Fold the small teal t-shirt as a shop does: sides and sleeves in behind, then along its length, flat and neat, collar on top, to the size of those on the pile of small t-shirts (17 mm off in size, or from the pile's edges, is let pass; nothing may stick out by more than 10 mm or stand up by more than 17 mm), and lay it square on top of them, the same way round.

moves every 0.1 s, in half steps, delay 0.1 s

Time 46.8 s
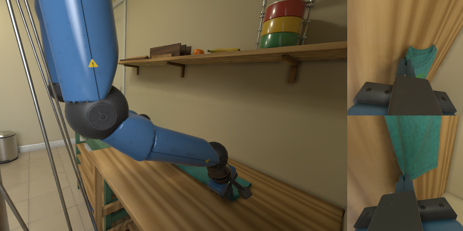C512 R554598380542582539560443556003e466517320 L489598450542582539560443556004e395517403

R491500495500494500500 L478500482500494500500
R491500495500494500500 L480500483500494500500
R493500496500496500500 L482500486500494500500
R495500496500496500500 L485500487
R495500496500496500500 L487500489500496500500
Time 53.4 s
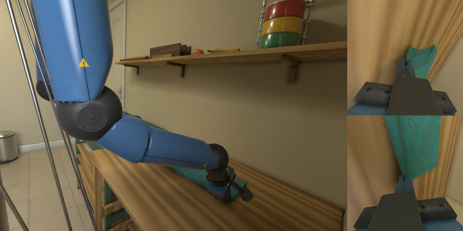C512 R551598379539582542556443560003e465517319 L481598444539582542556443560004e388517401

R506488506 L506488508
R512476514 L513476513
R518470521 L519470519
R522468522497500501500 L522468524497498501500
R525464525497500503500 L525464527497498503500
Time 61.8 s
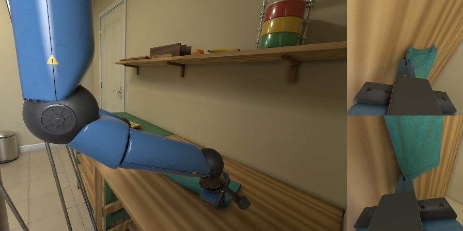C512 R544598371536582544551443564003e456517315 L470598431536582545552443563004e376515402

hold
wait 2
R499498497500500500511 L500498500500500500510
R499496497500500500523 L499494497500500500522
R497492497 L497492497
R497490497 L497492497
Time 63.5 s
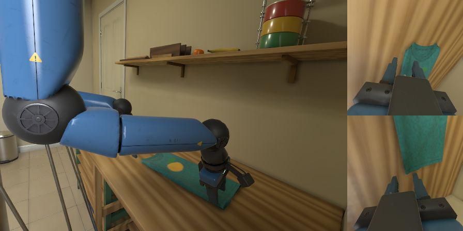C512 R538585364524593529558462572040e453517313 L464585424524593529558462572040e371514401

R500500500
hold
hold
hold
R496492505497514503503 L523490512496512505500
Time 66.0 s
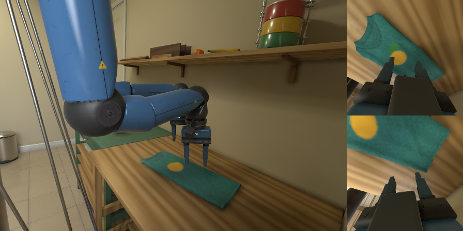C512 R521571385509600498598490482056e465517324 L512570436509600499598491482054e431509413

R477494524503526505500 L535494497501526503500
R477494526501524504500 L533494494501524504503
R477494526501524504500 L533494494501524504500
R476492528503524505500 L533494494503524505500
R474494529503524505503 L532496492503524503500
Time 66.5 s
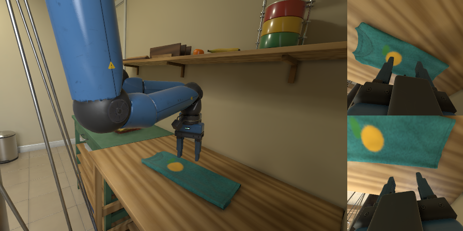C512 R515569392505600498591495459056e466516328 L522569434504600498591496459057e443503415

R472496527503524505500 L531496489501526503500
R474496527503524505504 L531496489501524504500
R474496529503524505500 L531496489503524503503
R474496527503522505500 L527498488503522503500
R484498516501514503500 L515498492501514503500
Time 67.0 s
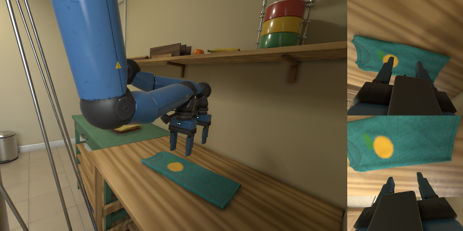C512 R507568400500600500579500439060e467516331 L530568431500600500579500439057e453495415

L505498497
hold
R498498499
hold
hold
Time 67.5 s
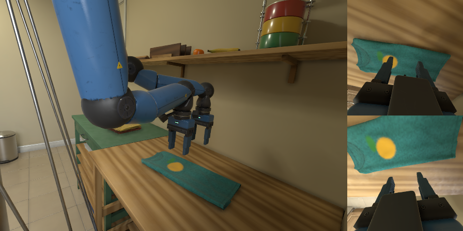C512 R506568401500600500578500437060e467515331 L531568431500600500578500437060e454494415

hold
R500504500 L500504500
R500514500e500516500 L498514499e498516499
R500530500e500534500 L498528499e498536499
R500542500e500544500 L500542500e500544500
R500550500e500544500 L502552501e502540501
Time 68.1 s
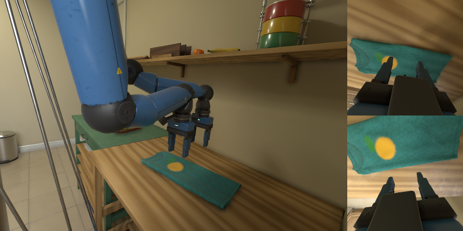C512 R506573401500600500578500437060e467521331 L531573431500600500578500437060e454500415

R500552500e500542500 L500552500e502540501
R500544500e500540500 L500544500e500540500
R500536500e500540500 L500536500e500540500
R500536500e500540500 L500536500e498540499
R500538500e500540500 L500540500e498542499
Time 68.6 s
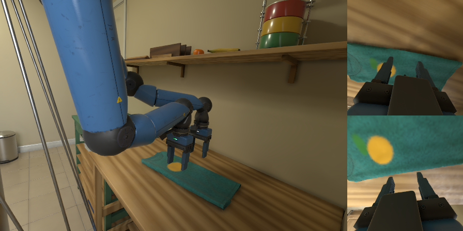C512 R507586401500600500578500437060e467533331 L531586431500600500578500437060e455511415

R500540500e500542500 L500542500e498542499
R500534500e500542500 L500534500e498544499
R500522500e500534500 L500520500e496538499
hold
hold
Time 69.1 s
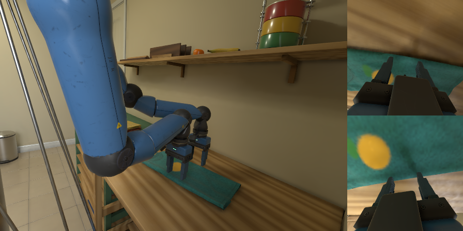C512 R507595401500600500578500437060e467542332 L531595431500600500578500437060e454521415

hold
R498500499
hold
R500502500 L500502500
R500508500 L498506499
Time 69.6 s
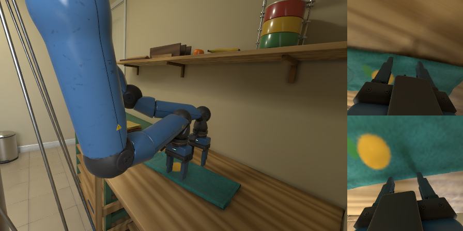C512 R506594401500600500578500437060e467542332 L531594431500600500578500437060e454521415

R500512500 L499512497
R498514499 L499516497
R498516499 L500516500
R500518500 L498518499
R500518500 L498516499
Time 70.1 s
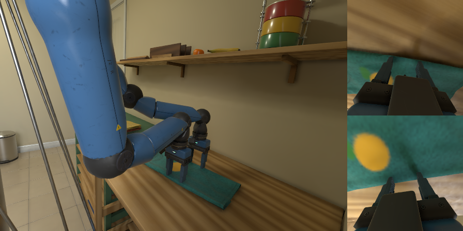C512 R506598401500600500578500437060e467542331 L531598431500600500578500437060e455520415

R501514498 L501514498500498500497
R499510497 L501510498500498500496
L500506500501500498509
R501506498500500500500
hold
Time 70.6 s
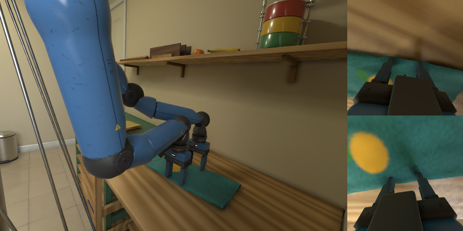C512 R506600401500600500578500437060e467542331 L531600431501600500578500438057e456519415

hold
hold
hold
hold
R499506497500500500492 L498506499499500502492
hold
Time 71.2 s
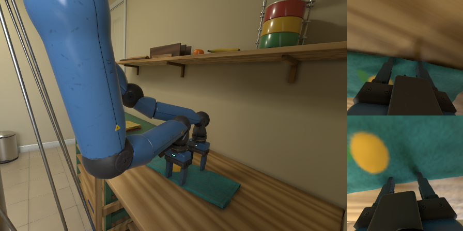C512 R506600401500600501578500437060e467542331 L531600430500600500578500438059e456519415

hold
hold
hold
hold
R500506500499500502491 L498506499500500500492
hold
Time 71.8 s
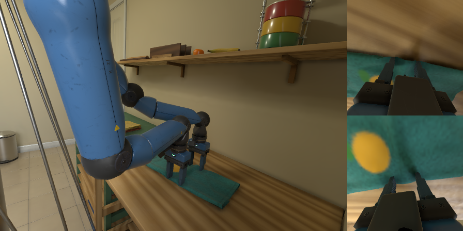C512 R506600401500600501578500437045e467542331 L531600430500600500578500438045e456519415

hold
hold
R499506497498500499492 L498506499500502500490
L498506499500502500490
R501506498499500502500
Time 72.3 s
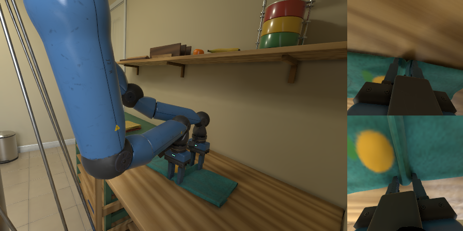C512 R506600401501600501578500437035e467542331 L531600430501600500578500437034e455519415

hold
hold
R498506499500500500492 L497506501499500502493
hold
hold
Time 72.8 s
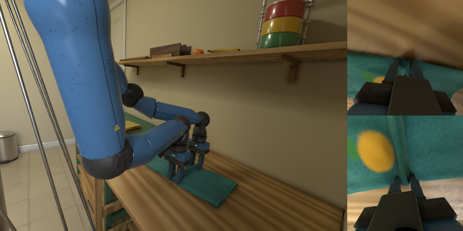C512 R506600401501600501578500437028e467542331 L531600430500600500578500437034e456519415

L498506499500500500504
hold
hold
R501506498497500501492 L500506500500500500490
L498506499500500500490
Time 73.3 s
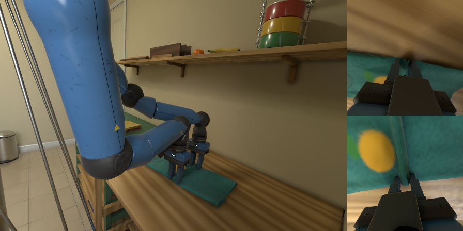C512 R506600401500600501578500437028e467542331 L531600430500600500578500437028e456519415

R499506497499500502492 L497506501500500500490
hold
hold
R501506498498500499490 L500506500499500502491
hold
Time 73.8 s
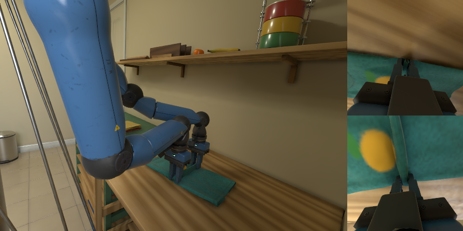C512 R507600401501600501578500437012e467542331 L531600430500600500578500437018e456519415

R498506499499500502500
hold
hold
hold
R499506497499500502494 L497506501500500500494
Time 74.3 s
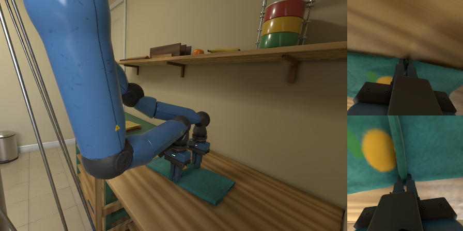C512 R506600401500600501578500437011e467542331 L531600430500600500578500437011e456519415

R501506498499500502494 L497506501500500500494
R501506498498500499494
hold
R498506499
R498506499499500502500
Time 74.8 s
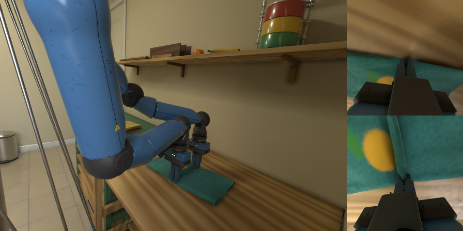C512 R507600401501600500578500437007e467542331 L531600430500600500578499437007e456519415

hold
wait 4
R499504497 L497504501
R499494497e499488497 L497494501e500488500
R498480499e498472499 L497480501e500472500
R498464499e500462500 L498462499e498462499
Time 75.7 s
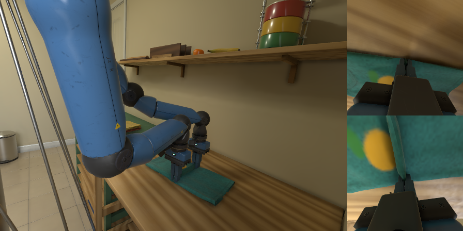C512 R506598401500600500578500437007e467539331 L531598431500600500578500437007e456516415

R498450499e500458500 L498450499e496462499
R498446499e500458500 L498446499e496462499
R500454500e500458500 L500454500e498460499
R500462500e500460500 L500462500e502458501
R502462501e500460500 L500462500e500458500
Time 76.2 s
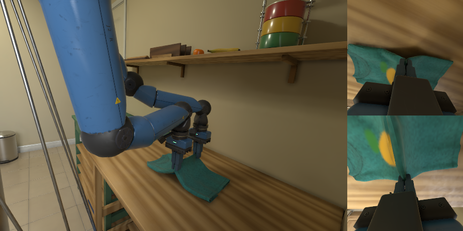C512 R506585401500600500578500437007e467528331 L531585430500600500578500437007e455506415

R500460500e500460500 L500460500e500460500
R500460500e500460500 L500460500e500460500
R498462499e500460500 L500460500e500460500
R500466500e500460500 L500466500e503458499
R500478500e500464500 L500478500e506460500
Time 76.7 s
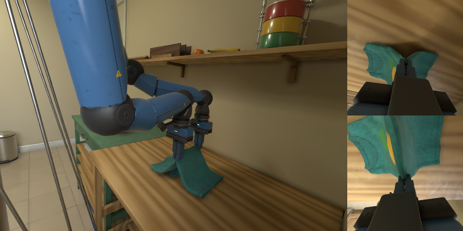C512 R506575401500600500578500437007e467517331 L531575430500600500578500437007e455494415

hold
hold
L500500500
hold
hold
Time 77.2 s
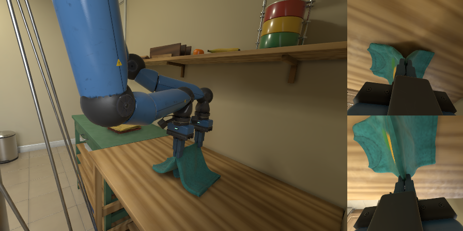C512 R507574401500600500578500437007e467514331 L531574431500600500578500437007e456492415

hold
R499484497 L498484499
R501468498 L500470500502500501500
R500464500 L500466500
R500466500 L500466500
R499466502 L500466500
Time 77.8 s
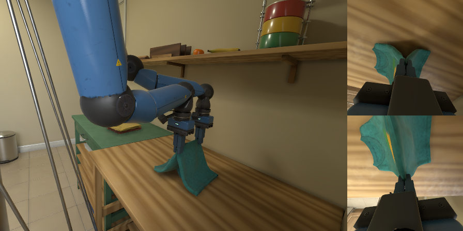C512 R507568401500600500578500437007e467514331 L531568430500600501578500437007e454494415

R499466502 L499466502
R502468501 L499466502
R502468501 L501468503
R501468503 L501470503
R501470503 L501472503
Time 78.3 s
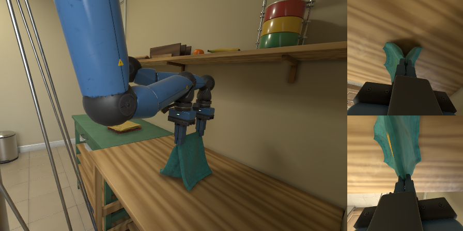C512 R507559401500600500578500437007e468514333 L531559431500600501578500437007e453494415

R502476501 L499474502500498500500
R502478501 L499478502
R500480500498498499500 L501480503
R501482503 L501482503500498500500
R503484503500496500500 L499484504500496500500
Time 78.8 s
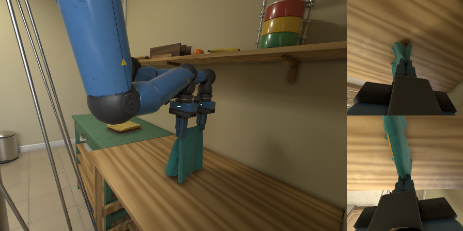C512 R507552401500600500578500438007e469514334 L531552432500600501579500438007e453494415

R504486501501496498500 L499486504498496499500
R504488499499494497500 L498488506498496499500
R503488499498494499500 L498488506501494498500
R503488499500494500500 L496488505501492498500
R504490499501492498500 L494490504498492499500
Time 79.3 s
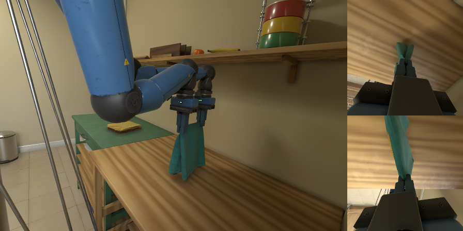C512 R508549402501600499581499441007e470513336 L531549433501600500582499442007e452495416

R505492497499490497500 L492492504498490499500
R505494497497488497500 L490494505499488497500
R506494496499484497500 L487494506499484497500
R506494494499478497500 L484492510499480497500
R508494494497476495500 L480494510497476495500
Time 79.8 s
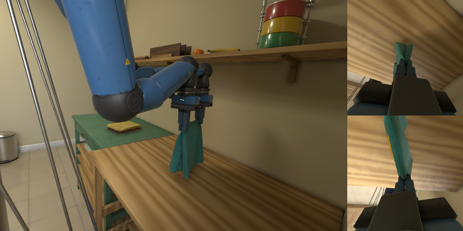C512 R510547401503600499588496452007e470513336 L528547435503600499588497453007e449497416

R510494495497474495500 L478494510497472495500
R510494495497470495500 L475494506497470495500
R512494496497470495500 L475494506497470495500
R514494496499470496500 L472496508499470496500
R513494498500468494500 L470496507499468496500
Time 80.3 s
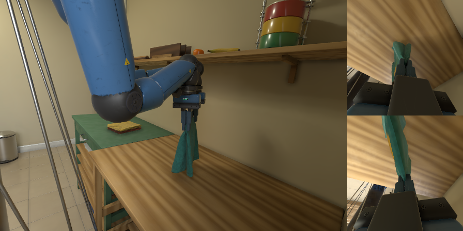C512 R513546400508600498597491477007e470513335 L522545437508600498597491478007e440503416

R513496498500468494500 L472496503499468496500
R511498499499470496500 L472496501499470496500
R510496501499472496500 L474498502499472496500
R510496501499472496500 L475498500501474496500
R508496501499474496500 L475496498501474496500
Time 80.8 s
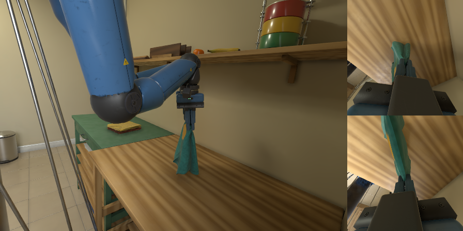C512 R516545400513599501599487506007e470513335 L514545438513599501599487507007e432508414

R506496502501476496500 L476496496501476496500
R506496502501476496500 L474496496501476496500
R504496501501476496500 L470498494501476498500
R502496501501476496500 L469498492501476498500
R500498500501476496500 L471496491501476496500
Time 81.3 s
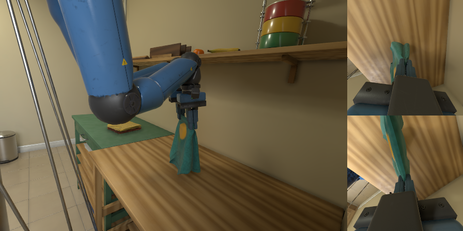C512 R518544400516599505594483529007e469514333 L507544437515599505594484529007e424511411

R499498502501478496500 L471498491501476496500
R499496502501478496500 L470498488501476498500
R499496502501478498500 L472498489501478498500
R499498502501478498500 L474498489501480498500
R497498501503480499500 L478498491501480498500
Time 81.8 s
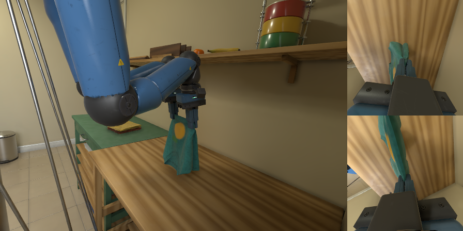C512 R518543400517598510585480549007e468514331 L499543434517598510585481549007e416514408

R497498501503484499500 L480498489501482498500
R499498504501486498500 L482498490500486500500
R499498504500488500500 L485498493500488500500
R501500503500490500500 L491500495500490500500
R501500503500490500500 L493500496500490500500
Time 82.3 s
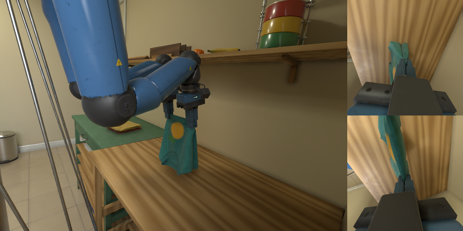C512 R518543401516598513577479560007e468514331 L494543431516598513577480561007e412515407

R501500503500492500500 L493500496500492500500
R501498503500494500500 L495500496500494500500
hold
hold
hold
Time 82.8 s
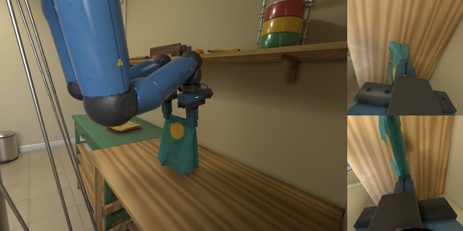C512 R518543402515598514574479564007e468514331 L493543431515598514574480565007e411515406

hold
hold
hold
R497500489501500498500 L495500490
R492500479 L492500479501500498500
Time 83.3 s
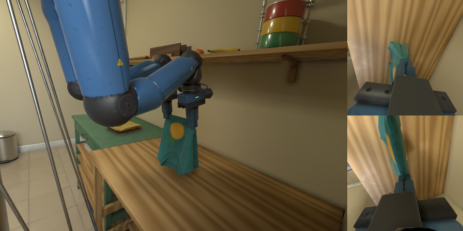C512 R518543401516598514574479564007e468515330 L493543430515598514574480564007e411515406

R490500472503500499500 L490498472503500497500
R490498465503500497500 L490498467
R490500461 L489500463501500498500
R488500460501498498500 L488498458501500496500
R488500458503498497500 L486500458503498497500
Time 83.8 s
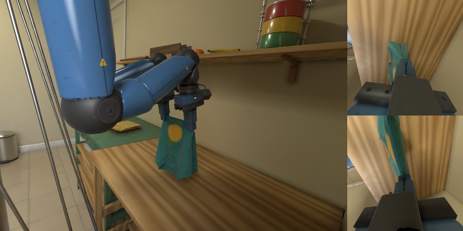C512 R515543391518597516573476564007e462516321 L490543420518597515573476564007e406516404

R489500456503500497500 L486500458503498497500
R488498458501500496500 L489500456503500497500
R488498460501500496500 L488500458
R488500460503500497500 L489498463501500498500
R490500465 L490500465501500496500
